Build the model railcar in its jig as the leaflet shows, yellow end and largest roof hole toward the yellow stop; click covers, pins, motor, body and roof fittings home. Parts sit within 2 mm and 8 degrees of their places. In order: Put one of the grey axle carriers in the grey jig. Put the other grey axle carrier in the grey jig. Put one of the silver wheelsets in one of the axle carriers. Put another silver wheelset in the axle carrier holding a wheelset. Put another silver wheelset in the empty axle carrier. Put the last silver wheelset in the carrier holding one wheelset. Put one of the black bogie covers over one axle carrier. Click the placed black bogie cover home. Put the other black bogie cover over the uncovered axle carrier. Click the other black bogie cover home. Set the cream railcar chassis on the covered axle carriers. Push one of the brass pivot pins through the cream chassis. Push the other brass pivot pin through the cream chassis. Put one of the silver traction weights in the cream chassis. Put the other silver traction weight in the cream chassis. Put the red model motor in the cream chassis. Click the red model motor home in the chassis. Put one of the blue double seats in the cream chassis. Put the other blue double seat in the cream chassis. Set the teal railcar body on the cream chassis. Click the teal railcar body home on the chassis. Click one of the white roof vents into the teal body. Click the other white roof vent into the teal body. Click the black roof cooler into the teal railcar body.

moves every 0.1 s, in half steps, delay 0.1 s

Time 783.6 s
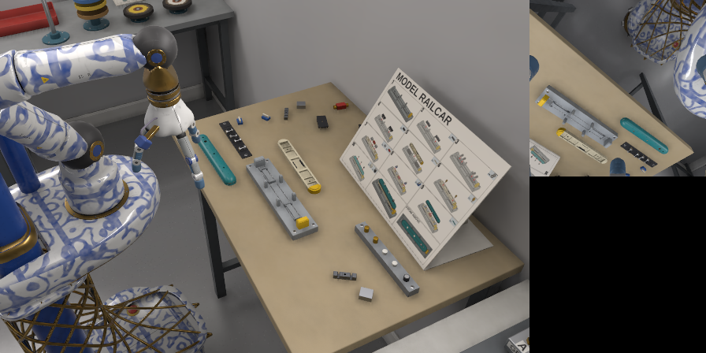C542 R446666445499600500439500579142t500418647i571541647m429541647e367616432

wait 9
R500498500
R504488500498504496500t500506500i495497500m505497500
R507478501495508496500t500512500i490494500m510494500
R505482502495506496500t500511500i490494500m510494500
Rt500509499i491495499m509495499
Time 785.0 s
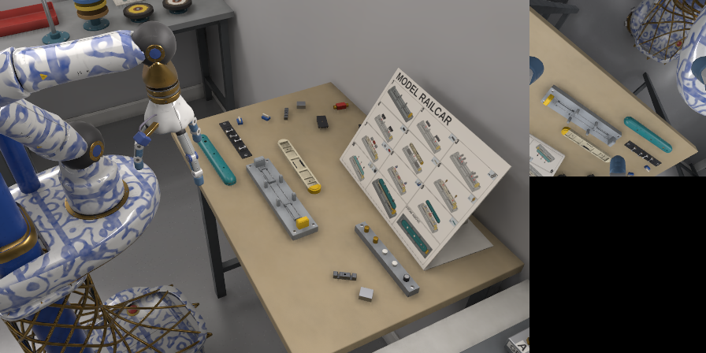C542 R447664445501600499441502581134t500425647i565538647m435538647e367615434

Rt500506500i491495500m509495500
Rt500505500i490495500m510495500
Rt500506500i490494500m510494500
R502498499t500507500i490494500m510494500
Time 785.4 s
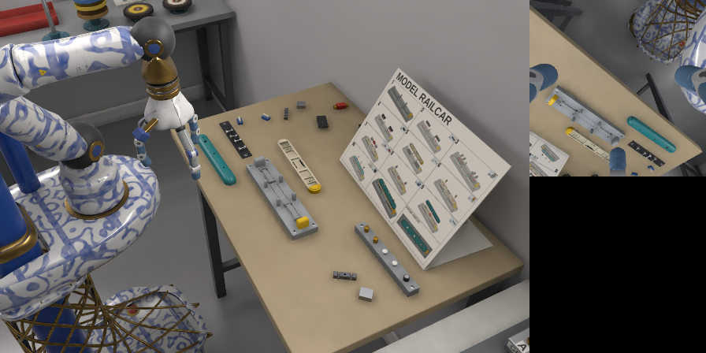C542 R447663445502600498442503581109t500435647i553531647m447531647e367615434

R503492501499502498500t500508500i490494500m510494500
R507480501495506496500t500508500i490494498m510494498e496486522
R513468502493510492500t500508500i490494494m510494494e495474541
R519456506490514490500t500508500i490494490m510494490e497466556
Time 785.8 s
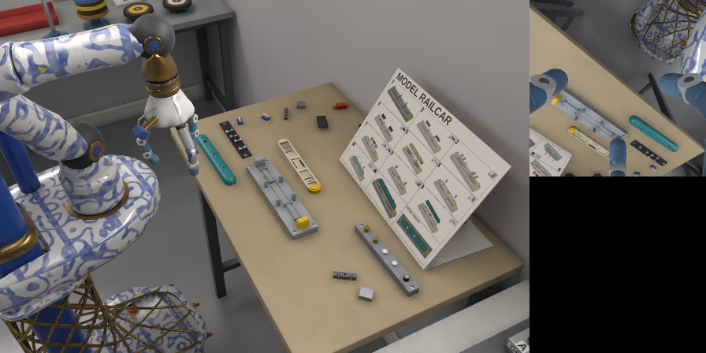C542 R448661445503600496443505582084t500444647i541524646m459524646e367614436

R526448511486516487500t500508500i489494488m511494488e501462570
R534442516483518486500t500511495i490494492m510494492e509460584
R546440523483520486500t500512491i490494496m510494496e521460593
R560446527481520485500t500512489i491495499m509495499e537462603
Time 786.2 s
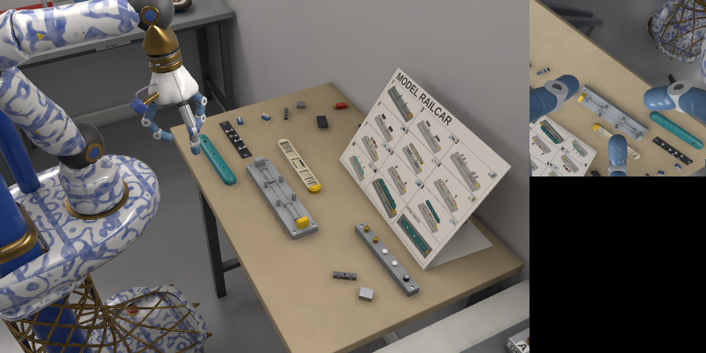C542 R453651446511598486454517587055t500455646i527516634m473516634e367606450

R574456531482518487500t500512490i495497499m505497499e554466607
R591472533483518489500t500509494i497498499m503498499e572476604
R606494531484516491500t500507498e593488595
R620522524485514494500t500505500e610502581
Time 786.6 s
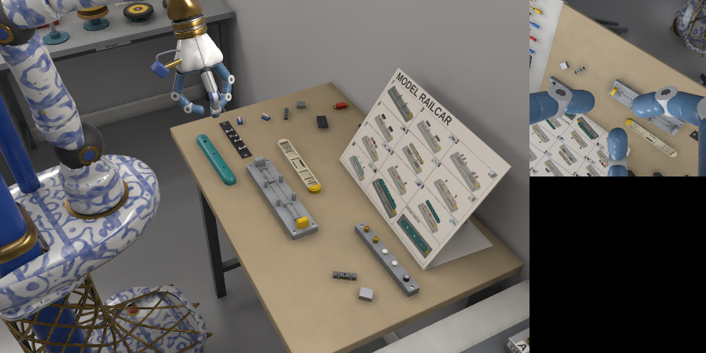C542 R468641452516595472468532589033t500471633i519511633m481511633e379599472

R628550514491514496500t500505500i499500500m501500500e626514564
R634578500497514499500e636528540
R631602486503512501500t500505498i496498498m504498498e638542516
R624626469508512502500t500502500i500500501m500500501e634556491
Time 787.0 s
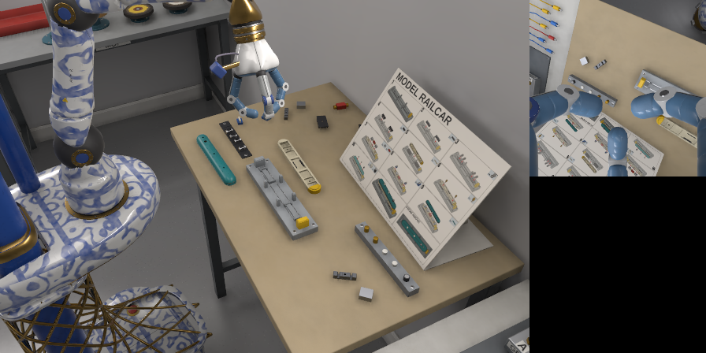C542 R494650454513592464478538590027t500477633i518511632m482511632e406602486

R610642456514514501500t500503499i496498498m504498498e625566471
R594650447518516499500t500499501i502501501m498501501e610572452
R577652440521516497500e594574438
R560648438524518498500i502501501m498501501e578576430
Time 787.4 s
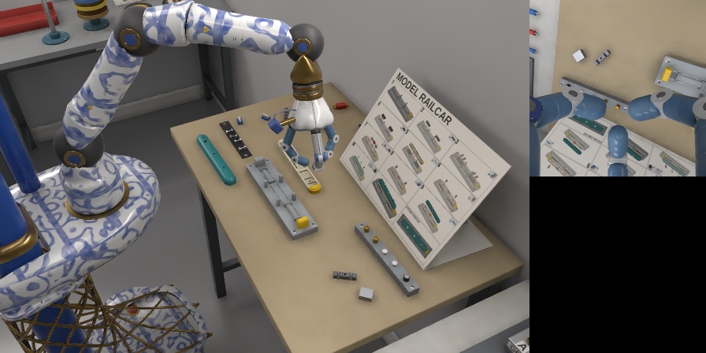C542 R518679446506596472487529595022t500480632i516509631m484509631e434616480

R545638437525518496500e561574428
R532626442524518494500e543568429
R520608448522518495500e530562434
R513588457518516495500e520550444
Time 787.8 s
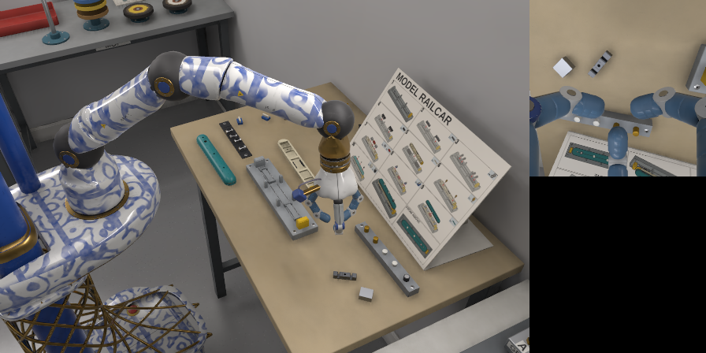C542 R528709434505599488501512599026t500479633i518510632m482510632e448633465

R507566467513512495500
R504544478510508497500
R501524488505504497500
hold
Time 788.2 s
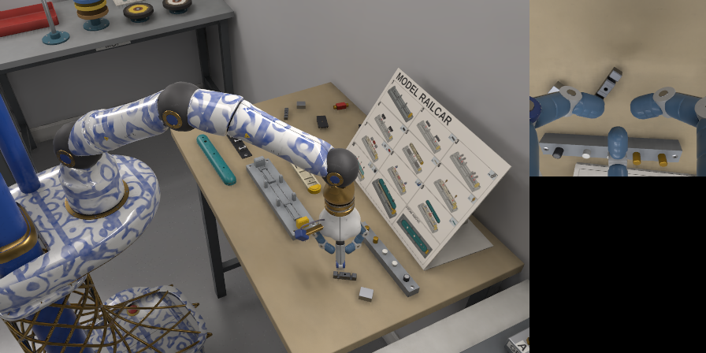C542 R529724427506600498510501599026t500479633i518510632m482510632e452642456

R500500500
hold
hold
R502508499500502500500
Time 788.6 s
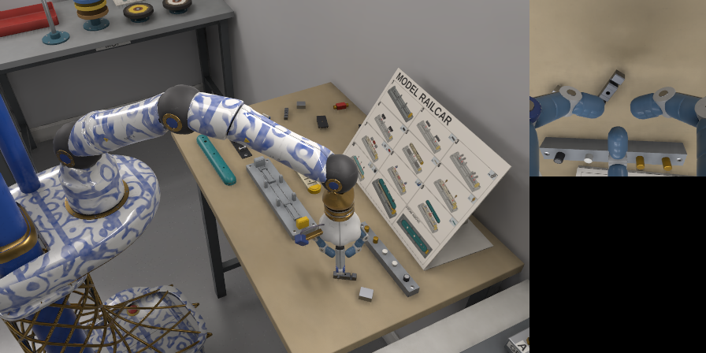C542 R530725426507600499511500599026t500479633i518510632m482510632e452642455

R501520497500504500500
R503526496503504501500
R504524498502504499500
R504524498500504500500
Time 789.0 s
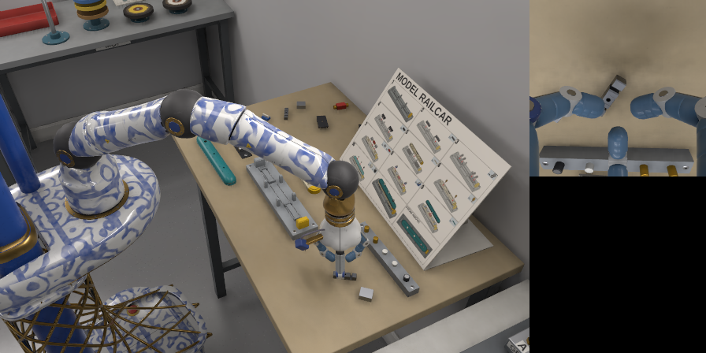C542 R530729425507600500513499599026t500479633i518510632m482510632e453644455

R502524499500504500500
R502524499500504500500
R502524499
R502514499500502500500
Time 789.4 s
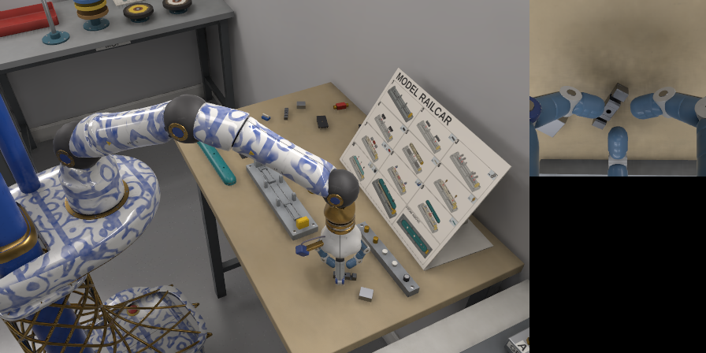C542 R530734425507600500516499599026t500479633i518510632m482510632e454647454

hold
hold
hold
R500508500
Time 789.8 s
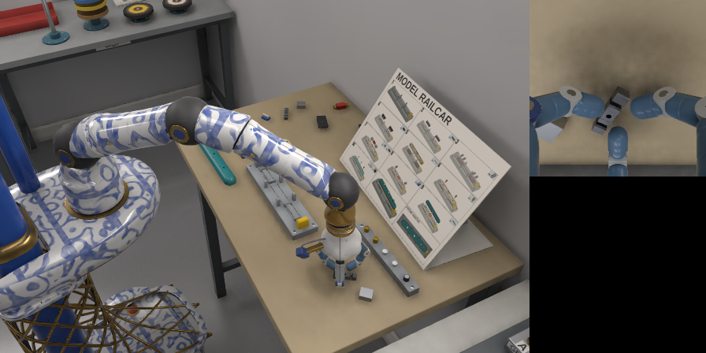C542 R531735425507600500517499599026t500479633i518510632m482510632e454648454

R500514500
R501514502
R501510502
hold
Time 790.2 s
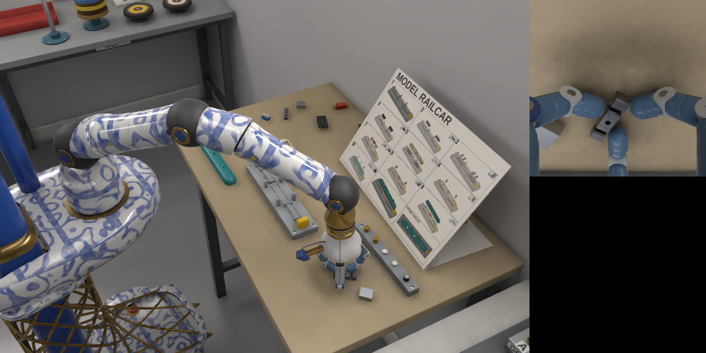C542 R531738425507600500517499599026t500479633i518510632m482510632e455649454

hold
Rt500504500i498499500m502499500
Rt500506500i496498500m504498500
Rm504498500
Rt500504500i496498500m504497500
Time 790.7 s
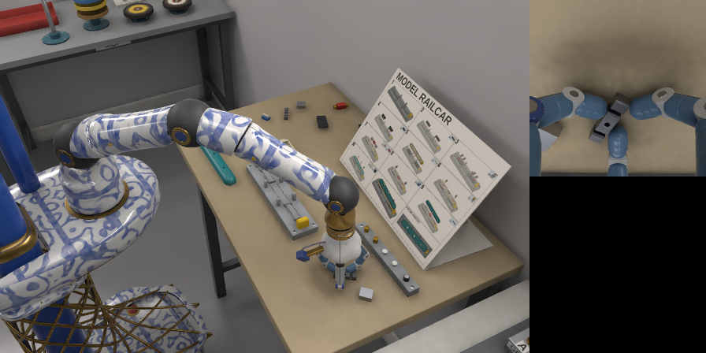C542 R531738425507600500517499599021t500482633i516510632m484510632e455650454

Rt500499499i496497500m500499500
Ri496497500m499500500
Rt500499499i496497500
Rt500503499i499499499m503498499
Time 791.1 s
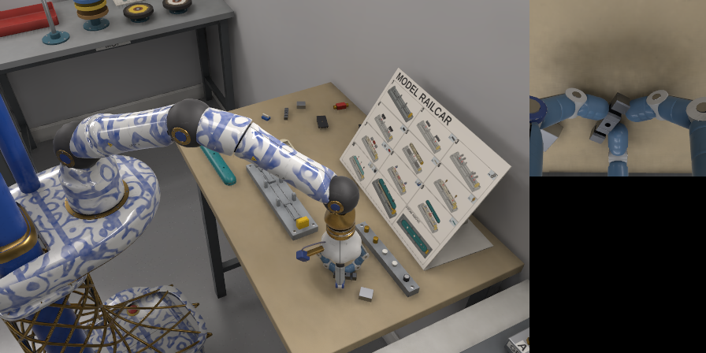C542 R531738425507600500517499599017t500482633i512508633m485509633e455650454

Rt500505498i498498497m505497497
hold
Ri498497498
Rm502497499
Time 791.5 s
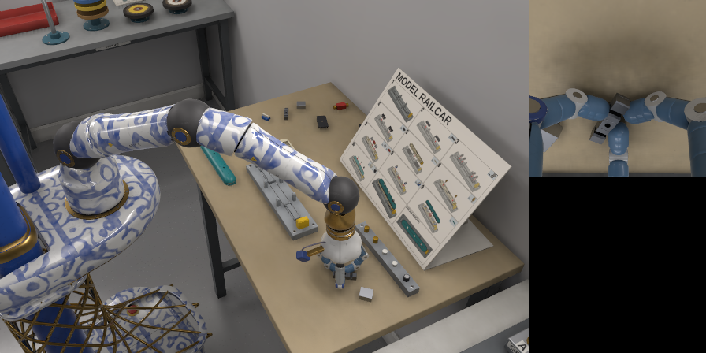C542 R531738425507600500517499599014t500483633i511508632m488508632e455650454

Rm501497499
hold
hold
R499480503500502500500
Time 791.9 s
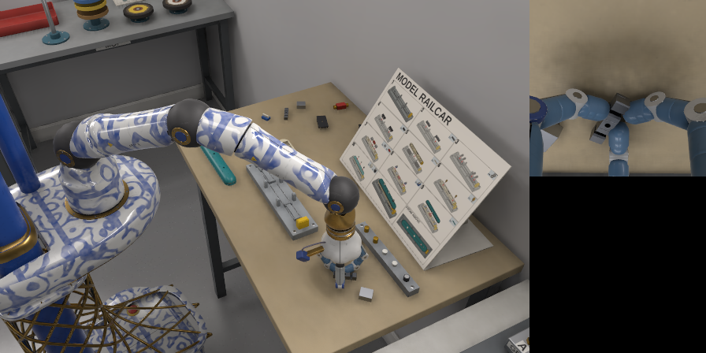C542 R531738425507600500517499599013t500483633i511508632m488508632e455650454

R494460510500504500500
R481444533500512500500
R469436560500522500500
R457442585500528500500
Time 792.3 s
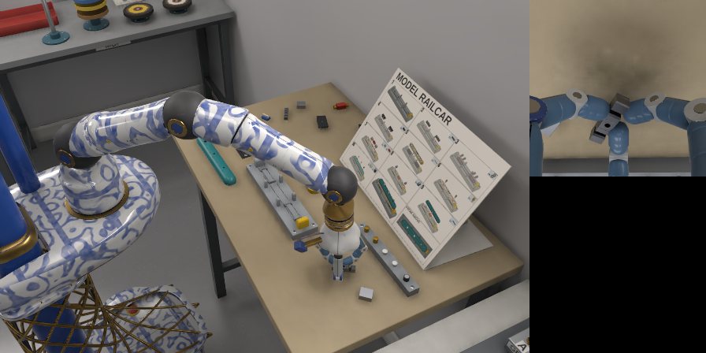C542 R529731428507600499521499598013t500483633i511508632m488508632e453643456

R450454597500534500500i499496498m501497499
R447468604502536499500
R448476606502536499500
R446482607501536502500
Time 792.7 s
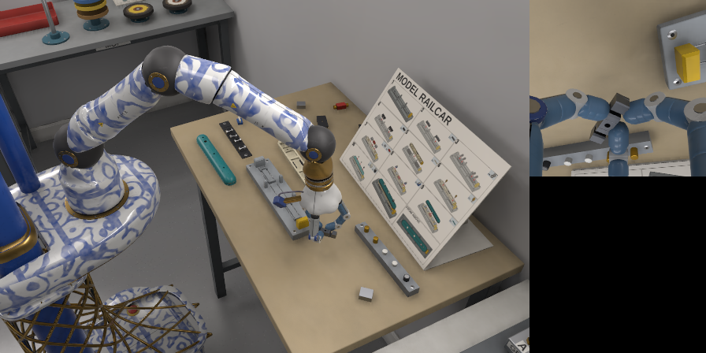C542 R520722447508600497543499590013t500483633i511507632m488508632e444626469

R446486609501538502500
R446492609501538502500
R446498609503538501500
R446504607503538501500
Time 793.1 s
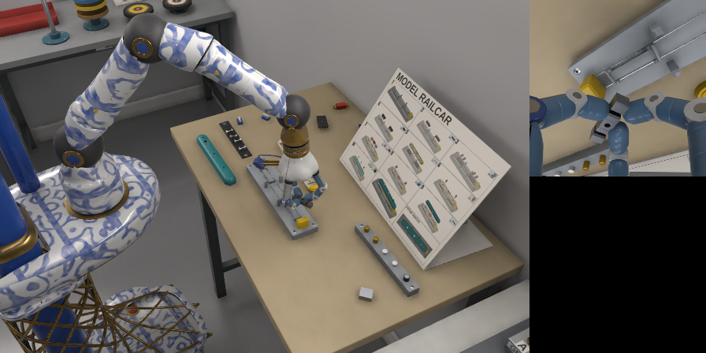C542 R509719470507600495565499576013t500483633i511507632m488508632e435616482

R446506607503536501500
R446512607501536502500
R447520604501536502500
R457528589501530502500
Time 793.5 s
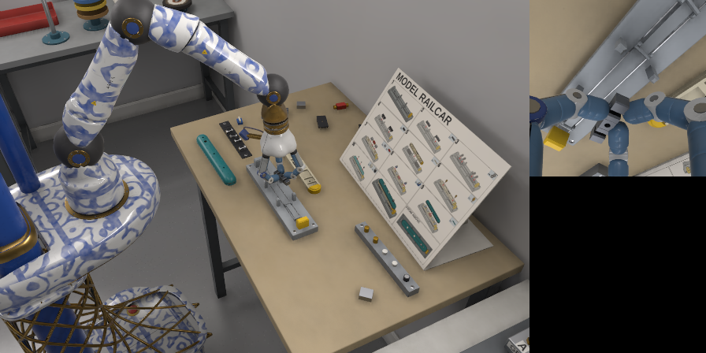C542 R498720492505600494583499556013t500483633i511507632m488508632e427612493

R466532571503524501500
R478532544500516500500
R488526520500508500500i500496499m500496499
R494516506
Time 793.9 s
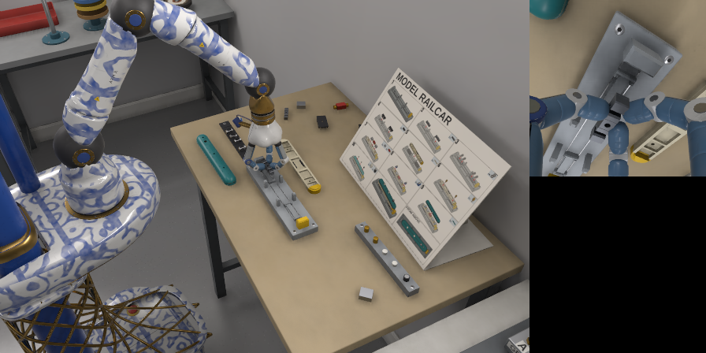C542 R491727507504600493592499539013t500483633i511507632m488508632e426613501

R498504501
hold
hold
R504498498499498498500
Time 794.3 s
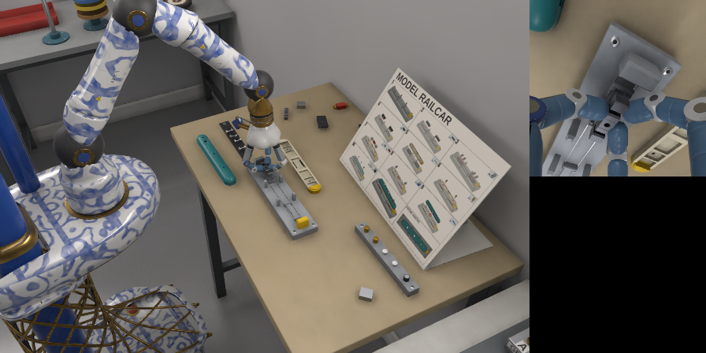C542 R490729508503600493592499539014t500483633i511507632m488507632e427613502

R505500497
R503504496499498498500
R501508497
R500508500
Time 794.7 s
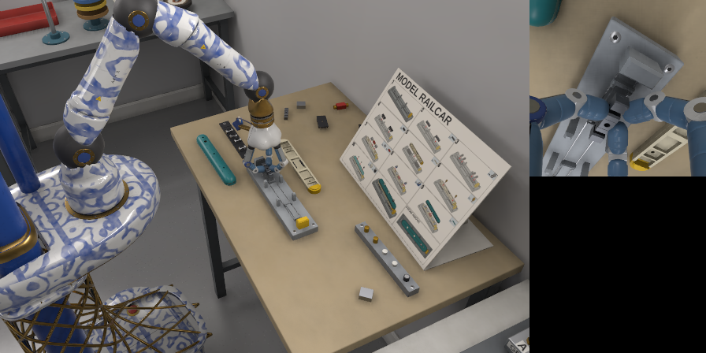C542 R490729507505600493592499540014t500483633i511507632m488507632e427614502

R501508502
R500508500
R500508500
R500506500
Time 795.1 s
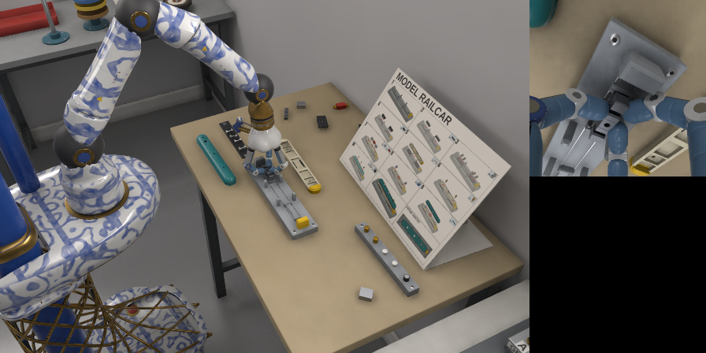C542 R491731508505600493592499540014t500483633i511507632m488507632e428614502

hold
hold
Rt500503498i500498499m500498499
R500502500t500501500i500499500m500499500
Rt500499500i501500500m499500500
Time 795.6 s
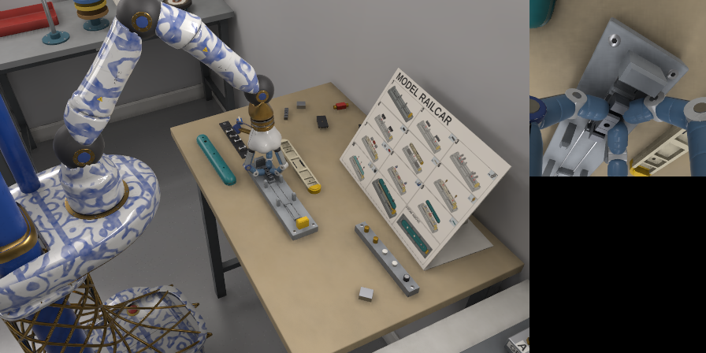C542 R491732508505600493592499540014t500483633i511507632m487507632e428615502

Rt500499500i502501500m499501500
Rt500498500i503501500m498501500
Rt500498500m497501500
Rt500497500i503501501m497501500
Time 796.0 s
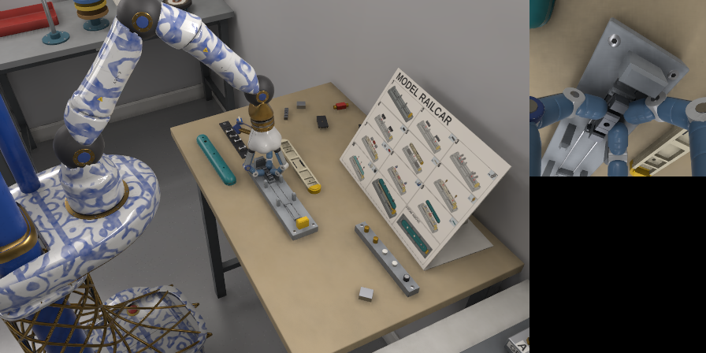C542 R491732508505600493592499540017t500481633i512508631m486508632e428615502

Rt500499500i503501501
hold
Ri503500500
Rm499501500
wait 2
R499490498i501499500
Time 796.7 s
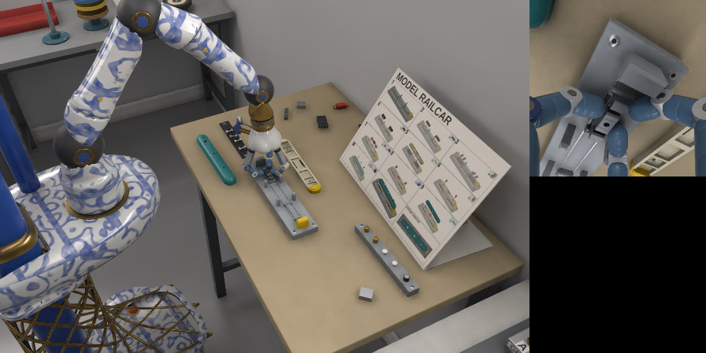C542 R491732508505600492592499540022t500479633i515510632m485509632e428615503

R499480498m498501501
R500468500i501500501
R500462500i502501501m498501501
R500464500
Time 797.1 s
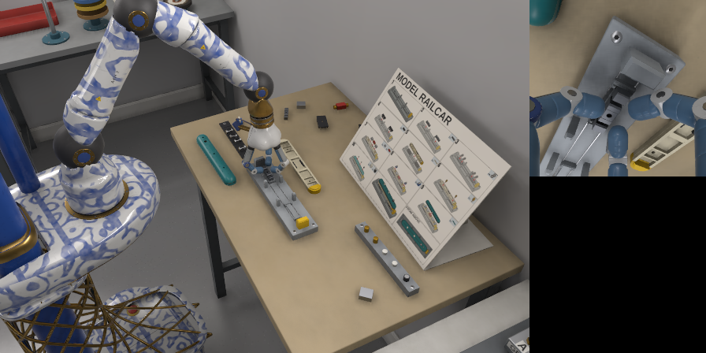C542 R491728507505600493592498540023t500479633i516509632m483510632e426613502

R500474500m499500500
R500486500
R500496500
hold
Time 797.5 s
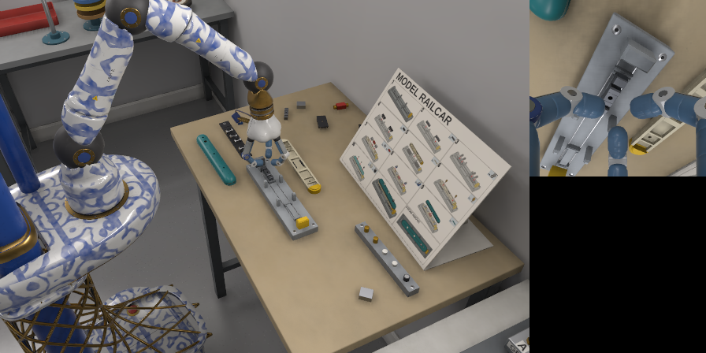C542 R491723507505600493592498540025t500479633i518510633m482510633e424611500

hold
B502503498
B507511491
B514523482
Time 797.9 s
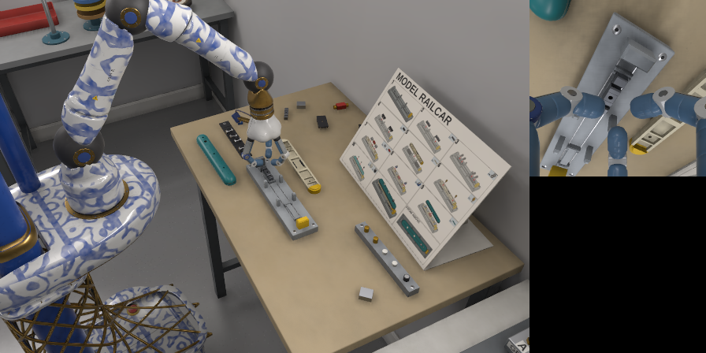C542 R491723508505600493592498539025t500479633i518510633m482510633e424611501

B521534473
B527543466
B532549461
B534552458
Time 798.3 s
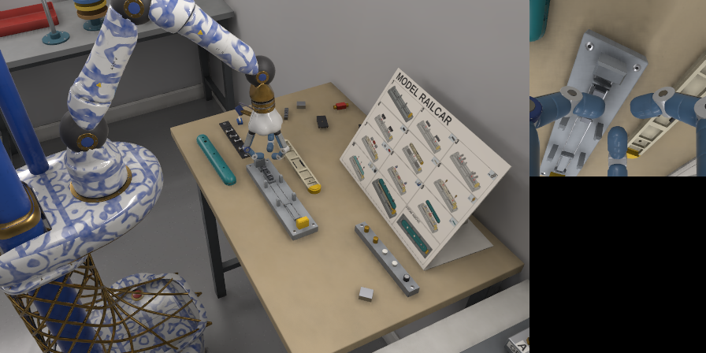C542 R492723515504600492595499532025t500479633i518510633m482510633e424611512

B534552458
B531549461
B527543466
B522535473
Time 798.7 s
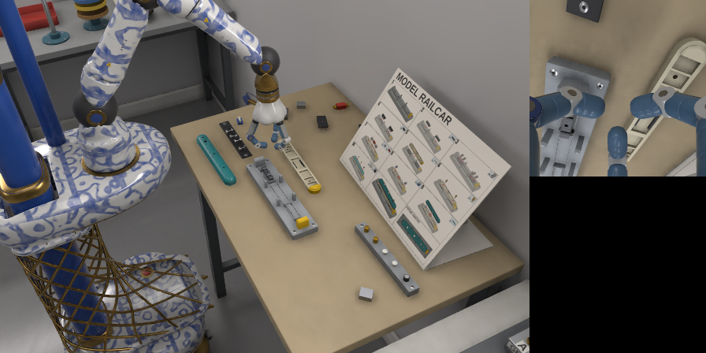C542 R494723526503600492598499520025t500479633i518510633m482510633e427611531

B515524482
B507511492
hold
hold
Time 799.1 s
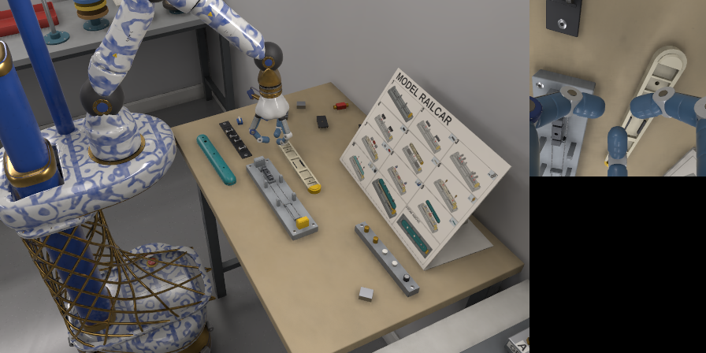C542 R496723530503600491599499516025t500479633i518510633m482510633e429611540

hold
hold
hold
R503488514502502499500
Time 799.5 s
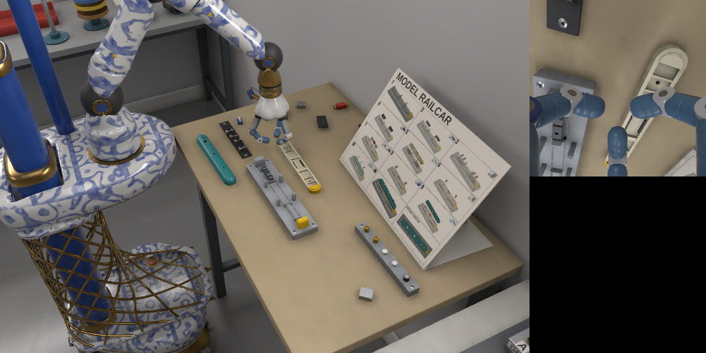C542 R496723530503600492599499516025t500479633i518510633m482510633e429611540

R507476535503506501500
R515474569507510501500
R521482598510514501500
R527494617512518501500
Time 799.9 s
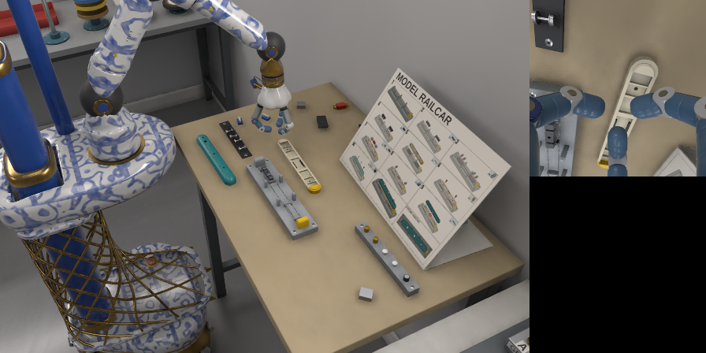C542 R498719540502600495599498511025t500479633i518510633m482510633e428611542

R528506626513518502500
R528520628513518502500
R527534622513518502500
R521548602512516501500
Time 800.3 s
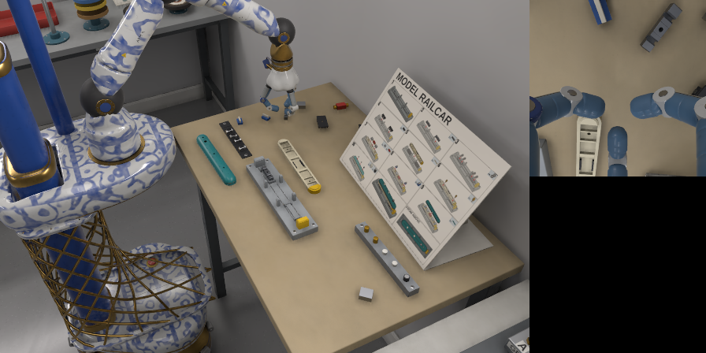C542 R504721566500600502600500497025t500479633i518510633m482510633e434616550

R516556576509512500500
R509550543
R505536518
R502520504502500499500
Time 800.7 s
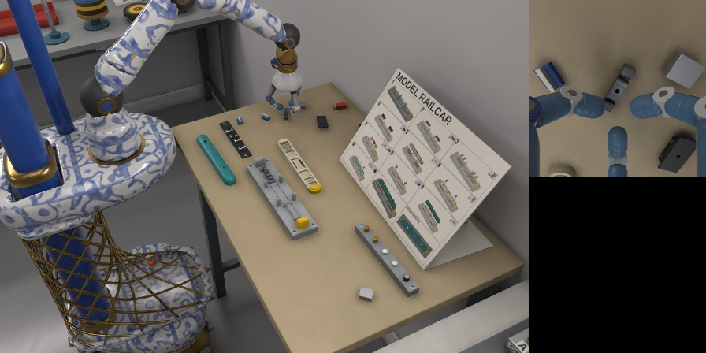C542 R507731580500600506600501490025t500479633i518510633m482510633e441625558

hold
hold
hold
R498508496
R495518496
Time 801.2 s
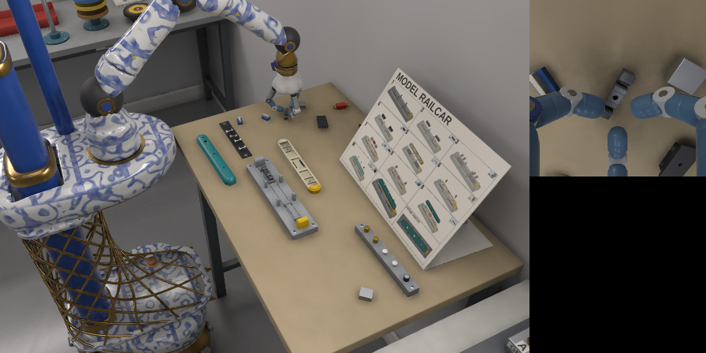C542 R507733580500600507600501490025t500479633i518510633m482510633e442626558

R496520497
R497518499
R500514500
R500510500
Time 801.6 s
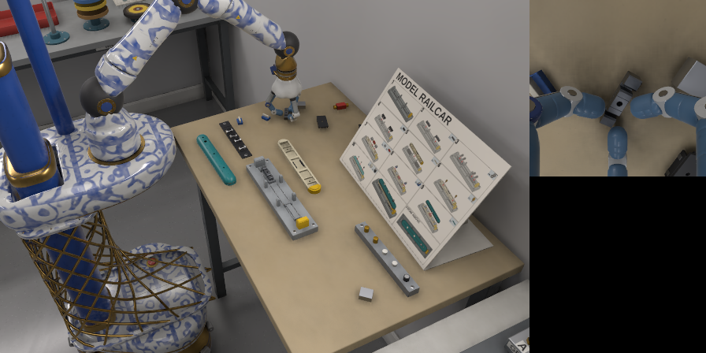C542 R507736580500600507600501490025t500479633i518510633m482510633e443627558

hold
hold
R500500500t500503500i497499500m503499500
Rt500506500i496497500m504498500
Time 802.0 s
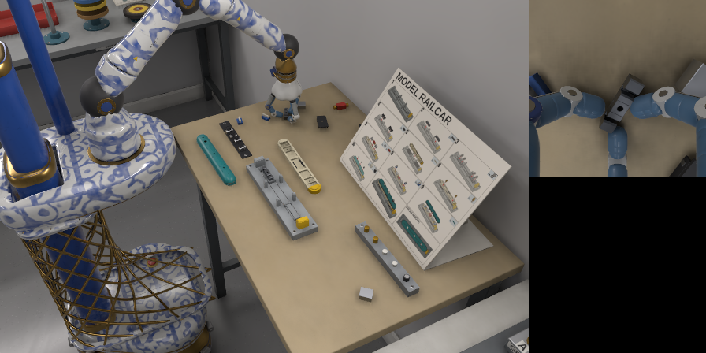C542 R507738580500600507600501490025t500479633i518510633m482510633e443628558

Ri496497500m504498500
Rt500505500i495497500m504497500
Rt500499499i500500499m504497499
Rm505497499
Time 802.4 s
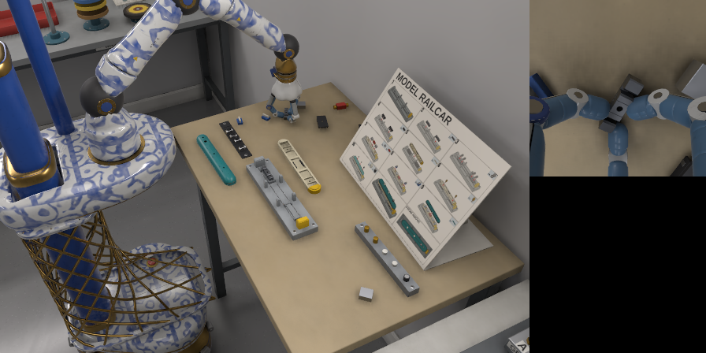C542 R507738580500600507600501490017t500484634i514509634m486509633e443628558

Ri501500499m505497499
Rt500504498i496497498m501499498
Rt500506498i494496498m501498498
Ri495497498
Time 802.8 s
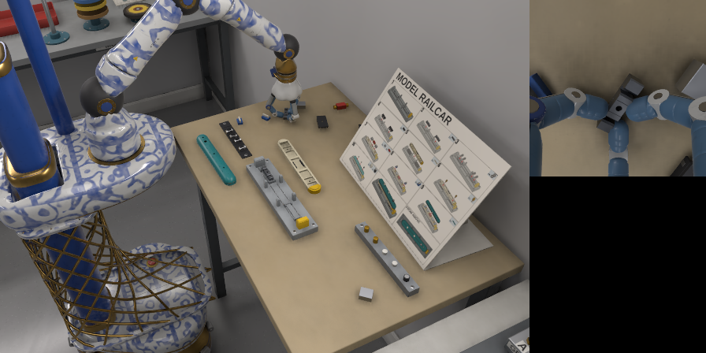C542 R507738580500600507600501490015t500483633i513508632m489507632e443628558

Rt500504498i497497498
Ri499497498
Rm501497498
R500496500
R501480497
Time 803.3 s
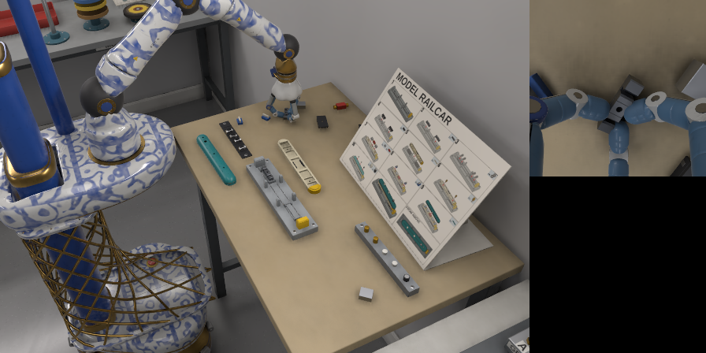C542 R507738580500600507600501490013t500484633i511508632m489508632e443628558

R501462488502498499500
R501444461502494499500
R500436429500490500500
R501442402498486501500
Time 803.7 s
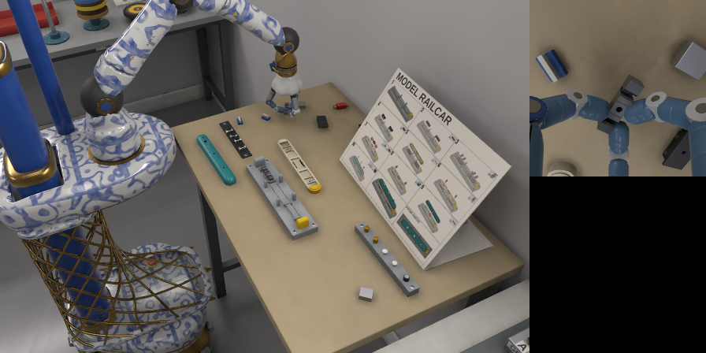C542 R507729574500600508600500493013t500484633i511508631m489508632e441624555

R502454385501484502500
R504466377501484502500i500496499m500496499
R504474373498484501500
R504480373498482501500
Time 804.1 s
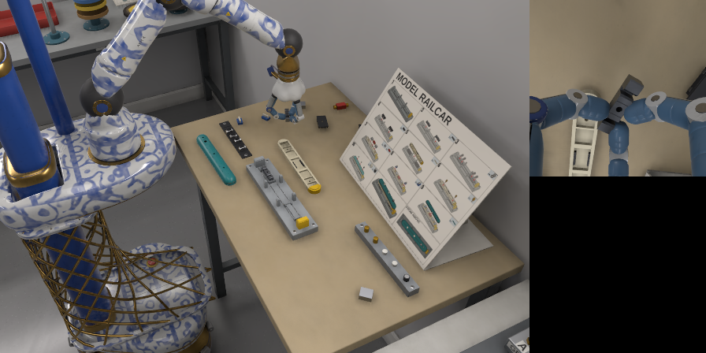C542 R507720551500600509600500505013t500483633i511508632m489507632e437617543

R502486374498482501500
R503490371500482500500
R501494372500482500500
R503498371500482500500
